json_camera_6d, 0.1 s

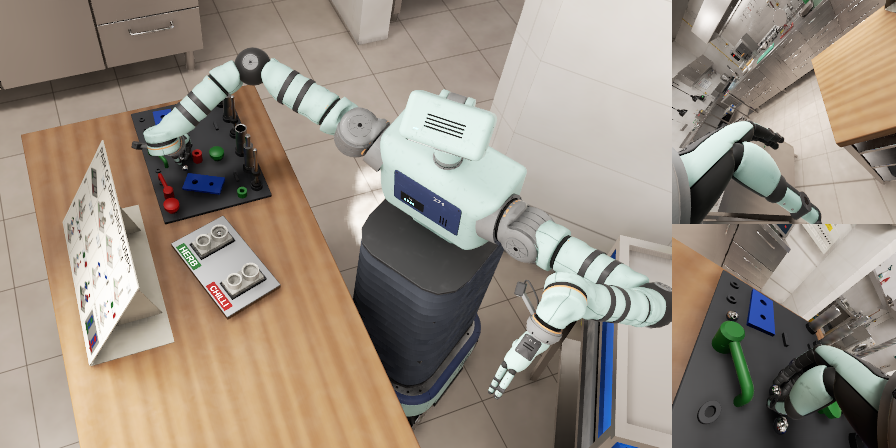R -421 -180 1990, -6 59 80, 31 -75 58, 9, tips 12 26 105, 18 50 105, 3 45 105. L 329 286 1401, -6 59 81, 62 -61 49, 81, tips 13 10 103, 18 -89 104, 3 -90 105. Base. Camera 1544, 6 -59 -81
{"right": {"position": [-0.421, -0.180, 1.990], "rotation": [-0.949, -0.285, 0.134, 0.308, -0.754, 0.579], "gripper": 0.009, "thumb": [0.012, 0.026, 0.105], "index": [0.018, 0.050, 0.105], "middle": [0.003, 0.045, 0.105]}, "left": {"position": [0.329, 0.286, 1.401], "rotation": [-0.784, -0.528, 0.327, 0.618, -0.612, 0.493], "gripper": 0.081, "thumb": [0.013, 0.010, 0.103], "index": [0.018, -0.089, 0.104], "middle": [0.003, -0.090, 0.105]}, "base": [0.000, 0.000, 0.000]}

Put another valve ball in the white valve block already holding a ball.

{"right": {"position": [-0.420, -0.183, 1.979], "rotation": [-0.952, -0.278, 0.130, 0.300, -0.757, 0.580], "gripper": 0.000, "thumb": [0.013, 0.033, 0.103], "index": [0.017, 0.046, 0.104], "middle": [0.003, 0.045, 0.104]}, "left": {"position": [0.328, 0.286, 1.401], "rotation": [-0.784, -0.528, 0.327, 0.618, -0.612, 0.494], "gripper": 0.081, "thumb": [0.013, 0.010, 0.103], "index": [0.018, -0.089, 0.104], "middle": [0.003, -0.090, 0.105]}, "base": [0.000, 0.000, 0.000]}
